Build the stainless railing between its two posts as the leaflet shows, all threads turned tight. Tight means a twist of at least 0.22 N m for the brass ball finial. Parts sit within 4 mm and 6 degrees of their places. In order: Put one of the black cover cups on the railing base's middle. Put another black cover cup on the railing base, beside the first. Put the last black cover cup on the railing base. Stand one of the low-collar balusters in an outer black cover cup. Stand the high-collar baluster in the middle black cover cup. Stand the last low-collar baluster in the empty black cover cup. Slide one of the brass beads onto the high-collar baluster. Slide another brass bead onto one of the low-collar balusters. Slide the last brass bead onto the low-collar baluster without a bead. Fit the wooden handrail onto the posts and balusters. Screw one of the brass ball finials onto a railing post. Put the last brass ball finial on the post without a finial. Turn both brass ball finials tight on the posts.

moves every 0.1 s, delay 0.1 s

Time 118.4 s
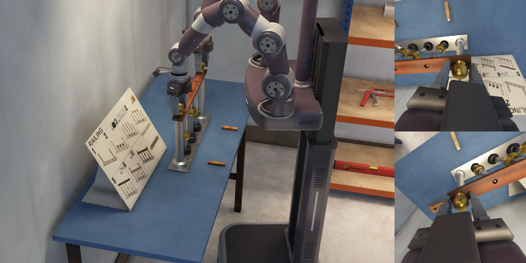C532 R501785828497600501451500413046e542672816 L482787739500600499450500414046e527679726

R501499499500521500460 L501499500500521500460
R501499500500535500466 L501499500500535500467
R501499500500547500500 L501499500500547500500
R502499500500553500500 L501499500500553500500
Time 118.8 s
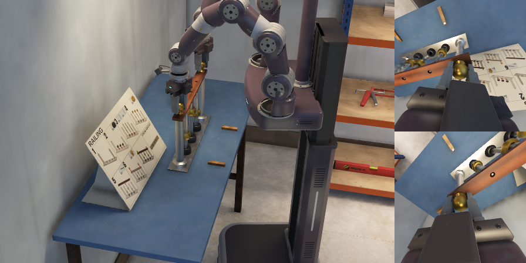C532 R501785828497600501428499431033e542672816 L482787739500600499427500432033e527679726

R502499500500554500500 L501499500500554500500
R502499500500553500500 L501499500500554500500
R502499500500553500500 L501499500500553500500
R502499500500553500500 L501499500500553500500
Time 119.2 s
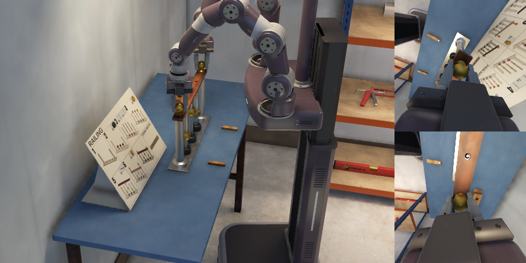C532 R501785828496600501400496502033e542672815 L482787739500600500400500503033e528679726

R502499500500554500500 L501499500500553500500
R502499500500554500500 L501499500500554500500
R503499500500554500500 L502499500500554500500
R503499500500553500500 L502499500500554500500
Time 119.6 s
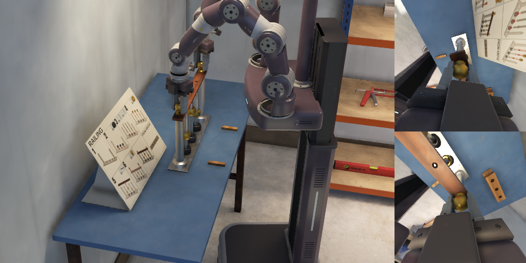C532 R501785828496600502431496572033e542672815 L482787739501600500431501573033e528679726

R503500500499553500500 L502499500500553500500
R503500500499554500500 L502499500500553500500
R503500499499554499500 L502499500500553500500
R503500499499553499500 L502499500500554500500
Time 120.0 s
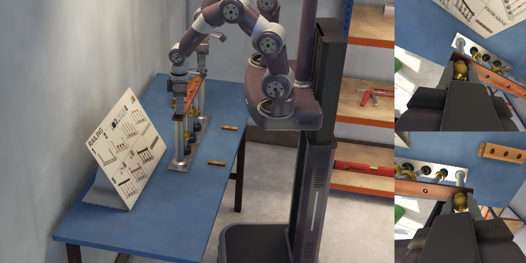C532 R501785828496600502502498600033e542672816 L482787739501600500503500600033e528679726

R503500499499554500500 L502499500500554500500
R502500499500554500500 L502499500500553501500
R502500499499553500500 L502499500500553501500
R502500499499553500500 L501499500500553500500
